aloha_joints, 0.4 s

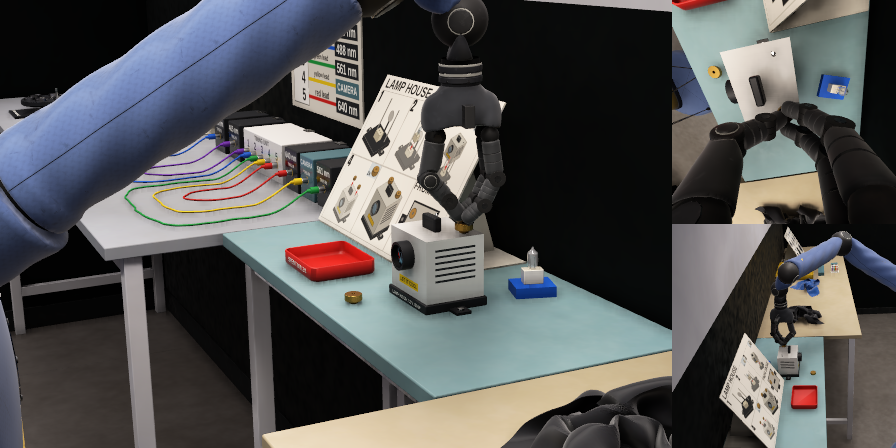R joints 124 14 -108 86 -83 33 168, 799 11 144, 1 0 -100, 99 -16 1, 0, tips 0 -7 175, 15 6 177, -15 5 177. Torso joints 449. Base. Camera 171 -1401 525, 29 92 -25, 95 -31 -3
[2.172, 0.250, -1.893, 1.504, -1.456, 0.572, 2.928, 0.00, 0.000, -0.007, 0.175, 0.015, 0.006, 0.177, -0.015, 0.005, 0.177, 0.449, 0.000, 0.000, 0.000]

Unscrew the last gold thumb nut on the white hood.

[2.217, 0.234, -1.983, 1.517, -1.372, 0.628, 2.223, 0.00, 0.000, 0.009, 0.167, 0.015, -0.008, 0.171, -0.015, -0.009, 0.171, 0.449, 0.000, 0.000, 0.000]
